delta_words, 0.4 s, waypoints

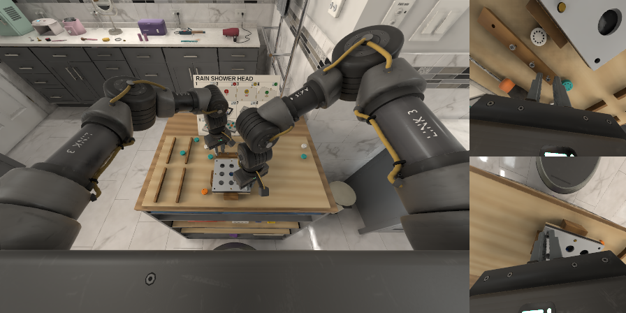R 53 542 253, 0 100 0, -84 0 -54, 8. L -73 602 460, 0 100 0, -85 0 -53, 22. Base. Head 0 54. Camera 647, 0 81 58, 100 0 0

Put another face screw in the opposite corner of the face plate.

R down 3 tipaway 0 close 8 L right 0 close 22 B500500499 E501499
